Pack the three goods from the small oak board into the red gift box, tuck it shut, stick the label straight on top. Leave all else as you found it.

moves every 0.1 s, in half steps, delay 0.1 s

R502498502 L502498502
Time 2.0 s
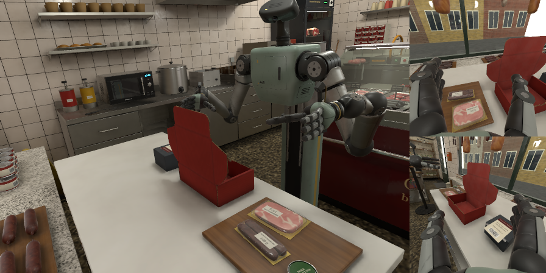C520 R485565538493506400401484505126t500425645i523574647m500574647r477574647e532608647 L551553417407507463464511593126t500576645i523426647m500426647r477426647e645603485

R500496502 L502494502
R500488502e500490500 L502488502e500490500
R500478502e502478500 L500476502e498478502
R502466504e502466500 L500466502e498466502
R502458504e498460500 L502458504e500460498
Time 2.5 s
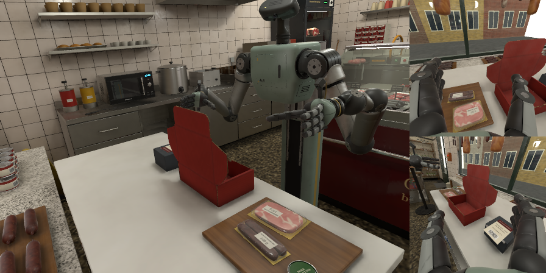C520 R485560538493506400401484505126t500425645i523574647m500574647r477574647e532603647 L551549417407507463464511593126t500576645i523426647m500426647r477426647e645598484

R502450502e492458499 L502450504e502456494
R500448502e490456499 L502446502e501454490
R500452502e494456500 L500450502e500456494
R502456502e500458500 L500456502e498458500
R502458502e502458498 L502458502e498460502
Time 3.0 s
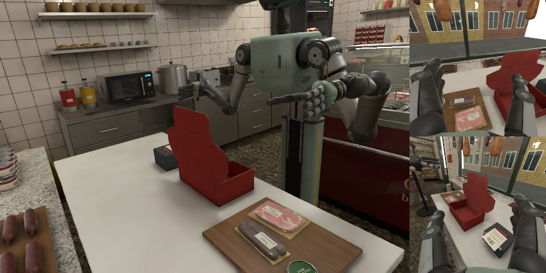C520 R485549538493506400401484505126t500425645i523574647m500574647r477574647e530594647 L551537417407507463464511593126t500576645i523426647m500426647r477426647e645589483

R502456504e500458498 L502456502e500458500
R502458504e502460500 L502458504e500460500
R502458502e500460500 L500458504e500460500
R500460502e500460500 L500458502e498460502
R500458502e500458500 L502458502e498458500
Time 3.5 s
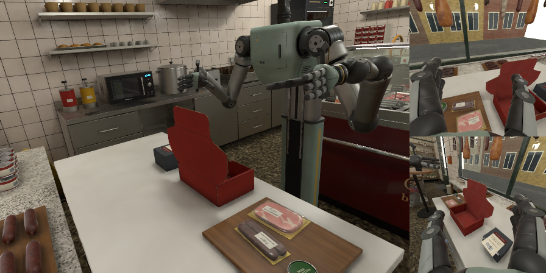C520 R485537538493506400401484505126t500425645i523574647m500574647r477574647e531583647 L551526417407507463464511593126t500576645i523426647m500426647r477426647e645577483

R502458502e500458500 L502458502e500458500
R502458502e500458500 L502456502e500458500
R502454504e498456500 L502454504e500456498
R500458504e500460498 L502458504e498460500
R500458502e500460498 L500458502e498460500
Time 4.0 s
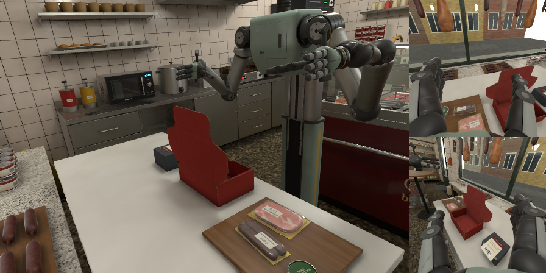C520 R485526538493506400401484505126t500425645i523574647m500574647r477574647e531571647 L551515417407507463464511593126t500576645i523426647m500426647r477426647e645566483

R500458502e500458500 L500456502e498458500
R502456502e500458500 L500454502e500458498
R502458504e502460500 L502458504e500460502
R502466504e508462499 L502466504e499464508
R502480502e510470499 L502478502e497474510
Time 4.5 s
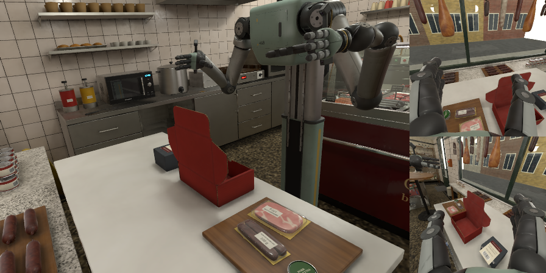C520 R485515538493506400401484505126t500425645i523574647m500574647r477574647e531560647 L551504417407507463464511593126t500576645i523426647m500426647r477426647e645555483

R500488502 L502488502
R500496502
hold
hold
hold
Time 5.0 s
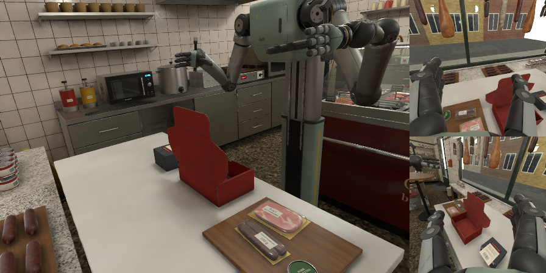C520 R485513538493506400401484505126t500425645i523574647m500574647r477574647e532556647 L551502416407507463464511593126t500576645i523426647m500426647r477426647e645551485

hold
B502505498
B505516495
B509529490
B513540487
B516550484
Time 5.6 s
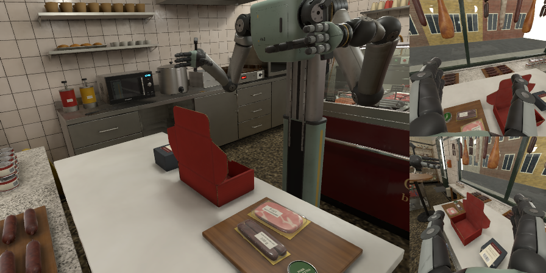C520 R486513536492506400402484507126t500425645i523574647m500574647r477574647e535556641 L550501413407507465466512593126t500576645i523426647m500426647r477426647e645551478

B518556482
B519559480
B519558480
B517553482
B515548484
